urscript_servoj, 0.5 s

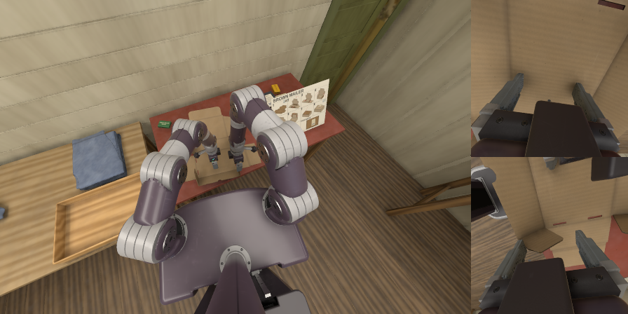R joints -12 43 40 90 2 8 -79, 379 -119 86, -2 0 -100, 100 -1 -2, 94. L joints -24 73 21 65 0 22 -66, 457 9 15, 0 0 -100, -100 0 0, 93. Torso joints 850. Base. Camera -3 -15 906, 45 -11 -89, -24 -97 0
servoj([-0.2100, 0.7520, 0.7025, 1.5788, 0.0297, 0.1317, -1.3791]) # right
rq_move(0) # right
servoj([-0.4247, 1.2674, 0.3672, 1.1331, -0.0032, 0.3767, -1.1459]) # left
rq_move(1) # left
set_torso([0.850])
set_base([0.000, 0.000, 0.0000])

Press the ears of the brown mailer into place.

servoj([-0.1516, 0.8374, 0.6133, 1.4446, 0.0269, 0.2532, -1.2224]) # right
servoj([-0.4249, 1.3052, 0.3643, 1.1066, -0.0076, 0.3715, -1.1368]) # left
rq_move(0) # left
set_torso([0.849])
set_base([0.000, 0.000, -0.0003])
